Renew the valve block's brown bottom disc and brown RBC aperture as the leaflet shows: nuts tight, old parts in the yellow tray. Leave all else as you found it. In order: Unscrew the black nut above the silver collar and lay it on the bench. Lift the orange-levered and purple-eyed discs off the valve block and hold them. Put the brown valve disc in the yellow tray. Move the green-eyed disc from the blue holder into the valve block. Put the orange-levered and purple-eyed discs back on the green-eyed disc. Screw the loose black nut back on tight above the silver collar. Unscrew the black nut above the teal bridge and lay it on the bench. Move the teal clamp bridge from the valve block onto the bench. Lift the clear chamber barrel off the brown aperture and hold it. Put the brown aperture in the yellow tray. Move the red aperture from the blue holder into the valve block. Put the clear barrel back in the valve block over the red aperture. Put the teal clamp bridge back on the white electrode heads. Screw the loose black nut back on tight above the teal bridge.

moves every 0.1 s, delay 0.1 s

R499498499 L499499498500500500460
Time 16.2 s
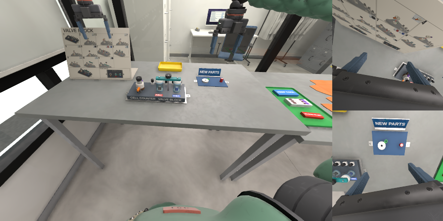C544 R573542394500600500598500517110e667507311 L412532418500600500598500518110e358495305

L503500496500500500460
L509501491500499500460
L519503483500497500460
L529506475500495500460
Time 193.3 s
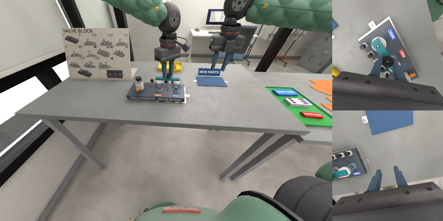C544 R561553368500600500600500492034e670511307 L505563372500600500418500443028e404461310

L500500499500553499500e484534521
L500500499500552499500
L500500499500553500500
L500500499500553500500e490531519
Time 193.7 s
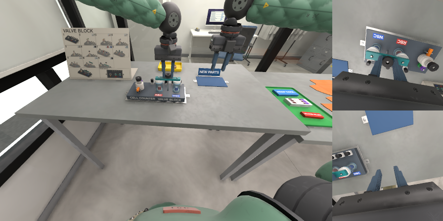C544 R561553367500600500600500492034e670511307 L505563372500600500402500518028e396473316

L500500499500553500500
L499500499500553500500e493530516
L499500499500552500500
L499500499500553500500e495528514
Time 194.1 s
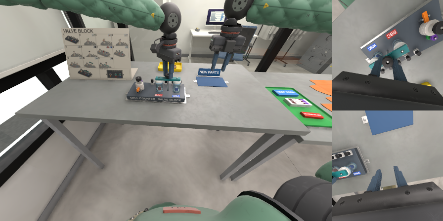C544 R561553367500600500600500492034e670511307 L505563372500600500443500582028e391484322

L499500499500552500500
L499500499500553500500
L499500499501553500500e497526512
L499500499501552500500
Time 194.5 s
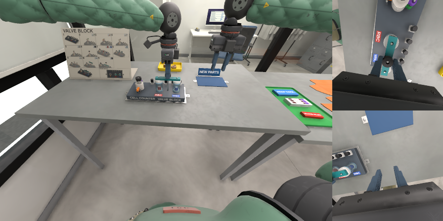C544 R561553367500600500600500492034e670511307 L505563372500600500519500598028e388495326

L499500499500552500500e498523510
L499500499500553499500
L499500499500552499500e499525510
L499500499500553500500
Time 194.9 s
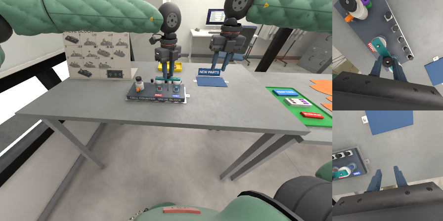C544 R561553367500600500600500492034e670511307 L505563372500600500583500556028e386503329

L499500499500553500500e501522509
L499500499500552499500
L499500499500553500500e501521508
L499500499500552500500
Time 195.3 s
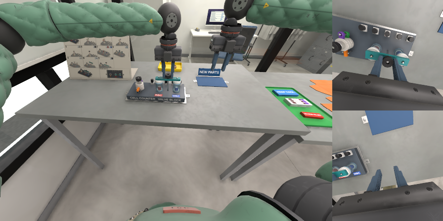C544 R561553367500600500600500492034e670511307 L505563372500600500596500472028e385513333

L499500499500545500500e501518506
L499501499500535500510
L499500499500520500509
L499500499500508500500
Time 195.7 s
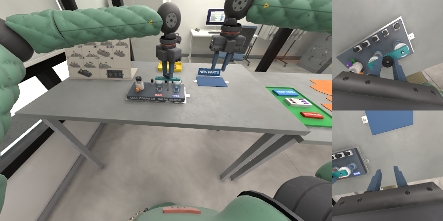C544 R561553367500600500600500492034e670511307 L505563372500600500566500425028e385517334

hold
L499499499500497500500
L499499499500485500500
L499499499500472500500e502493499
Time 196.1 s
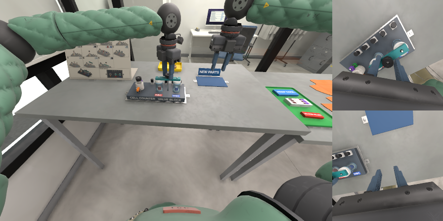C544 R561553367500600500600500492034e670511307 L505563372500600500564500423037e385517334

L500498499500460500500
L500497499501451500500
L499498499500448500500e503487497
L499498499500448499500
